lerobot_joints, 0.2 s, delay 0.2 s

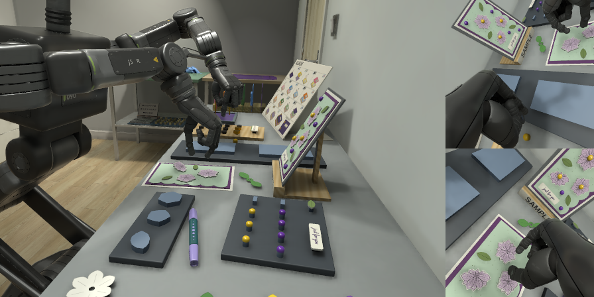R joints 102 38 -89 110 69 -75 57, 510 -92 65, -14 -4 -99, 94 29 -15, 12, tips 15 28 124, 15 66 126, 6 43 74, -10 40 66, -21 39 60. L joints 136 47 -124 116 88 -42 35, 503 138 113, 0 -1 -100, -82 57 -1, 0, tips 21 -44 80, 18 -46 124, 7 -44 75, -10 -40 66, -22 -39 60. Torso joints 180. Base. Camera 763 -785 325, -26 91 -32, 96 28 3
{"right_j1.pos": 102.4, "right_j2.pos": 38.2, "right_j3.pos": -89.3, "right_j4.pos": 109.8, "right_j5.pos": 69.3, "right_j6.pos": -75.2, "right_j7.pos": 57.1, "right_grip.pos": 12, "right_thumb_x.pos": 15.0, "right_thumb_y.pos": 27.8, "right_thumb_z.pos": 124.5, "right_index_x.pos": 15.3, "right_index_y.pos": 65.9, "right_index_z.pos": 125.7, "right_middle_x.pos": 6.4, "right_middle_y.pos": 43.3, "right_middle_z.pos": 74.4, "right_ring_x.pos": -9.9, "right_ring_y.pos": 40.1, "right_ring_z.pos": 66.0, "right_little_x.pos": -21.1, "right_little_y.pos": 38.9, "right_little_z.pos": 59.8, "left_j1.pos": 135.7, "left_j2.pos": 47.1, "left_j3.pos": -124.1, "left_j4.pos": 115.6, "left_j5.pos": 88.1, "left_j6.pos": -42.0, "left_j7.pos": 35.4, "left_grip.pos": 0, "left_thumb_x.pos": 20.7, "left_thumb_y.pos": -44.0, "left_thumb_z.pos": 80.4, "left_index_x.pos": 17.7, "left_index_y.pos": -45.6, "left_index_z.pos": 123.7, "left_middle_x.pos": 6.7, "left_middle_y.pos": -43.6, "left_middle_z.pos": 74.8, "left_ring_x.pos": -9.9, "left_ring_y.pos": -39.9, "left_ring_z.pos": 66.3, "left_little_x.pos": -22.4, "left_little_y.pos": -38.6, "left_little_z.pos": 59.7, "t1.pos": 180.3, "forward.pos": 0.0, "left.pos": 0.0, "turn_left.pos": 0.0}

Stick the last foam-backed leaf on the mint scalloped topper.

{"right_j1.pos": 103.3, "right_j2.pos": 40.2, "right_j3.pos": -89.2, "right_j4.pos": 96.6, "right_j5.pos": 68.5, "right_j6.pos": -71.7, "right_j7.pos": 51.1, "right_grip.pos": 12, "right_thumb_x.pos": 14.9, "right_thumb_y.pos": 27.9, "right_thumb_z.pos": 124.4, "right_index_x.pos": 15.1, "right_index_y.pos": 66.1, "right_index_z.pos": 125.0, "right_middle_x.pos": 6.3, "right_middle_y.pos": 44.0, "right_middle_z.pos": 74.6, "right_ring_x.pos": -10.3, "right_ring_y.pos": 40.3, "right_ring_z.pos": 65.6, "right_little_x.pos": -21.6, "right_little_y.pos": 39.1, "right_little_z.pos": 59.3, "left_j1.pos": 135.9, "left_j2.pos": 47.2, "left_j3.pos": -124.0, "left_j4.pos": 115.6, "left_j5.pos": 88.3, "left_j6.pos": -42.2, "left_j7.pos": 35.3, "left_grip.pos": 0, "left_thumb_x.pos": 20.7, "left_thumb_y.pos": -44.5, "left_thumb_z.pos": 80.5, "left_index_x.pos": 17.3, "left_index_y.pos": -47.6, "left_index_z.pos": 124.3, "left_middle_x.pos": 6.7, "left_middle_y.pos": -43.7, "left_middle_z.pos": 74.9, "left_ring_x.pos": -9.9, "left_ring_y.pos": -39.8, "left_ring_z.pos": 66.3, "left_little_x.pos": -22.4, "left_little_y.pos": -38.3, "left_little_z.pos": 59.5, "t1.pos": 179.0, "forward.pos": -0.1, "left.pos": -0.2, "turn_left.pos": 0.0}
